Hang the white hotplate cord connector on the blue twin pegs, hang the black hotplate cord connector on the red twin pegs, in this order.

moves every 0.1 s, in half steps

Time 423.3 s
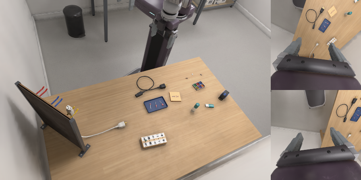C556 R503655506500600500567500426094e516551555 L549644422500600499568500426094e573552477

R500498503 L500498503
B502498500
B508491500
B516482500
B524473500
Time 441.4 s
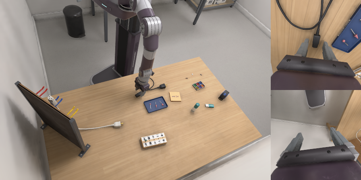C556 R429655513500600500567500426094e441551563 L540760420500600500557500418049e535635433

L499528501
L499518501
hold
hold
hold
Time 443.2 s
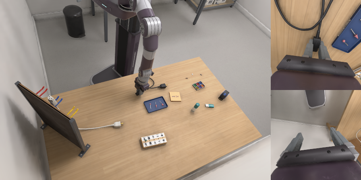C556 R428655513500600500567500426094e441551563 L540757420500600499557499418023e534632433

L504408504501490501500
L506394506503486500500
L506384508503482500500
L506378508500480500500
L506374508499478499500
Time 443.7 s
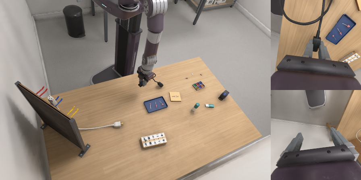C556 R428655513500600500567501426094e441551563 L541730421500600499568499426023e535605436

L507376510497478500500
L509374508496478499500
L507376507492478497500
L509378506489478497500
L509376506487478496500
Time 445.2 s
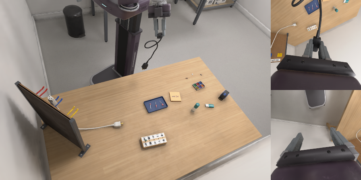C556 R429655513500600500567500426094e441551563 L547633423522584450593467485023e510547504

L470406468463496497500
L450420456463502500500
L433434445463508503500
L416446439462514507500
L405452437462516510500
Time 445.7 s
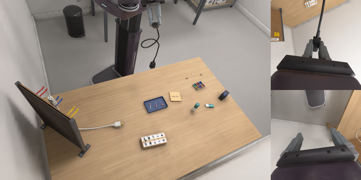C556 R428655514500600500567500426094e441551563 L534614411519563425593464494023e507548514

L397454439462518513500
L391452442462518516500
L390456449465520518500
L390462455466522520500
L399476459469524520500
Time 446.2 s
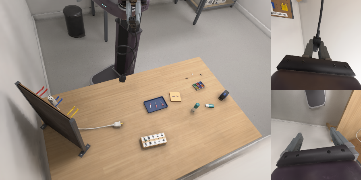C556 R428655513500600500567500426094e441551563 L509603396500538407596475490023e509547510

L411494459473526518500
L419520459475530517500
L428542462476534516500
L436562470479538518500
L442576482482540524500
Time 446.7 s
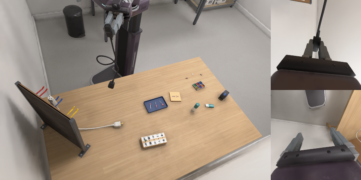C556 R428655513500600500567500426094e442551563 L488609386470515406594485468023e508551487

L446578494487536527500
L445574502492532525500
L436568499494526520500
L429568495496520513500
L419566487497516506500
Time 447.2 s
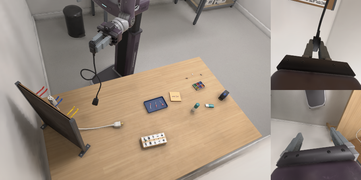C556 R429655513500600500567500426094e442551563 L472629383445500416584499445023e506566460

L412568483499514501500
L411568482500512500500
L411568482501512499500
L412566483501512499500
L411568482500512500500
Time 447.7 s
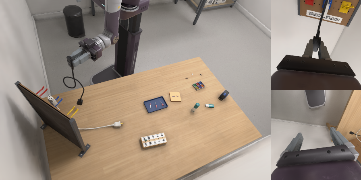C556 R428655513500600500567500426094e442551563 L449646377436500423577500436023e492583446

L411568482500510500500
L412566483500510497500
L417562485500510497500
L426556486500510500500
L448542490500506500500
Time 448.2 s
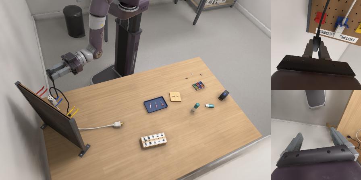C556 R428655513500600500567500426094e442551563 L426662371429499430570500429023e479601440

L467526496501504499500
L486512500
hold
hold
hold
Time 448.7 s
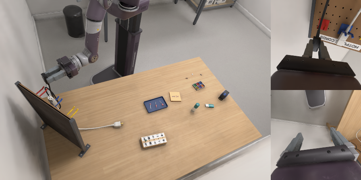C556 R428655513500600500567500426094e442551563 L422666370427500431569500427023e477605439

hold
hold
hold
L497498500
L493498493
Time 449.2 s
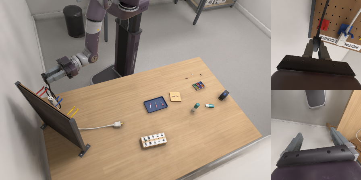C556 R428655513500600500567500426094e442551563 L422666370427500431569500427023e477606439

L487496482499500501500
L482498473
L480502469499502499500
L482506470
L484512476500500500500
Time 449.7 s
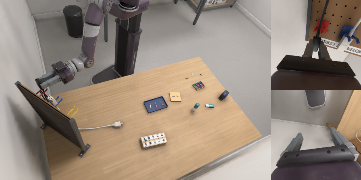C556 R428655513500600500567500426094e442551563 L417667362426500432568499426023e476611438

L489516483
L490518487
L490516490
L493512493
L497506497
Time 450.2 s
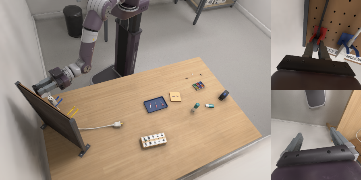C556 R428655513500600500567500426094e442551563 L414672358427500432568500427023e475619437

L499500501
hold
hold
L500498503
L500498503500500500537
hold
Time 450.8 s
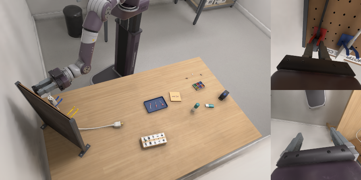C556 R428655513500600500567500426094e442551563 L414672357427500432568500427028e475619437

hold
hold
L503496506
L510496513
L523496523
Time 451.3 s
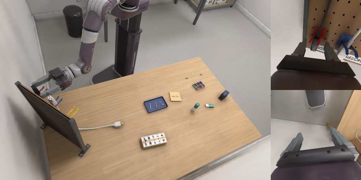C556 R428655513500600500567500426094e442551563 L415673358427500432568500427060e475619437

L543498542
L562496559
L571496568
L567496566
L551498551
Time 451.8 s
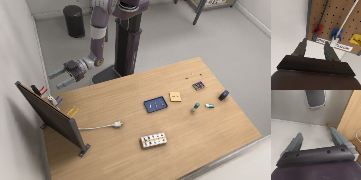C556 R428655513500600500567500426094e442551563 L430673372427500432568500427060e481609437

L533498532
L514498517
hold
hold
hold
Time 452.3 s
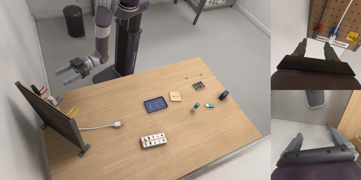C556 R428655513500600500567500426094e441551563 L434673376427500432568500427060e484608437

hold
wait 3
L501498504
hold
hold
hold
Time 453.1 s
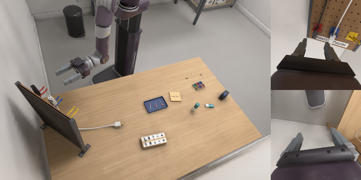C556 R428655513500600500567500426094e442551563 L435673376427500432568500427060e484608437

hold
hold
hold
hold
hold
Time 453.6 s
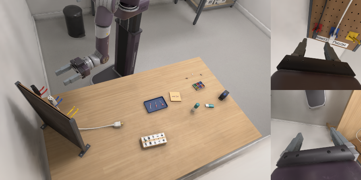C556 R428655513500600500567500426094e442551563 L434673376427500432568500427060e484608437

done
